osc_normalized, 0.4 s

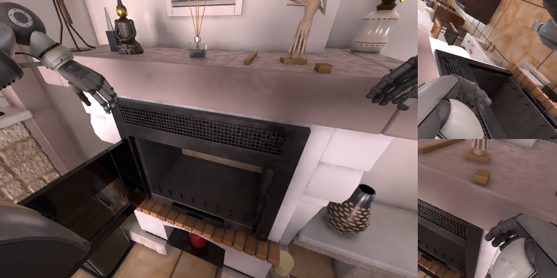R 493 -164 1417, -18 46 -87, 98 7 -17, 68, tips 13 -1 105, 18 79 105, 3 80 106, -11 80 102, -23 77 91. L 422 475 1337, 31 22 -93, -10 98 20, 53, tips 13 -6 105, 18 -72 106, 4 -73 105, -10 -74 102, -23 -75 91. Camera 122 31 1522, 77 29 -56, 35 -94 0

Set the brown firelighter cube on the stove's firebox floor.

[0.062, 0.121, 0.226, -0.117, -0.066, 0.053, -0.70, 0.000, 0.000, 0.000, 0.000, 0.000, 0.000, 0.000, 0.000, 0.000, 0.000, 0.000, 0.000, 0.000, 0.000, 0.000, 0.318, -0.449, 0.328, -0.097, -0.229, 0.009, -0.34, 0.000, 0.000, 0.000, 0.000, 0.000, 0.000, 0.000, 0.000, 0.000, 0.000, 0.000, 0.000, 0.000, 0.000, 0.000]
